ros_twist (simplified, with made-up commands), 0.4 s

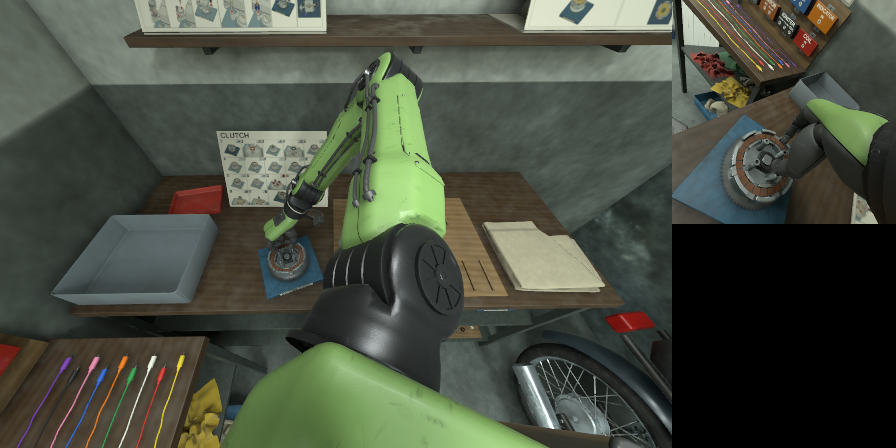R 381 -343 123, 1 1 -100, 69 72 1, 17, tips 15 24 124, 15 69 126, 6 43 74, -10 41 66. Base. Head -66 52. Camera 80 -69 720, 25 -56 -79, -91 -41 0

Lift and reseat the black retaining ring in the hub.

twist: {linear: {x: 0.001, y: 0.000, z: -0.054}, angular: {x: 0.00, y: 0.00, z: 0.00}}
gripper: {position: 0.017}
thumb: {thumb_x: 0.000, thumb_y: 0.000, thumb_z: 0.000}
index: {index_x: 0.000, index_y: 0.000, index_z: 0.000}
middle: {middle_x: 0.000, middle_y: 0.000, middle_z: 0.000}
ring: {ring_x: 0.000, ring_y: 0.000, ring_z: 0.000}
cmd_vel: {linear: {x: 0.000, y: 0.000}, angular: {z: 0.000}}
head: {pan: 0.00, tilt: 0.00}
